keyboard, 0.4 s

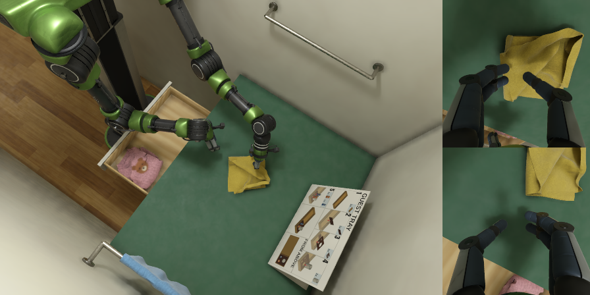R 83 1284 476, 40 90 -18, 13 -24 -96, 30, tips 0 -24 146, 12 22 147, -12 23 147. L 265 1296 408, 1 100 1, 0 1 -100, 23, tips 0 20 145, 12 -20 146, -12 -20 146. Base. Camera 2170, 8 94 33, 100 -9 0

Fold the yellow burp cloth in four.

L> d2 f12 s2 e11 l1 x1 thumb 0 1 1 index 0 0 1 middle 0 0 1
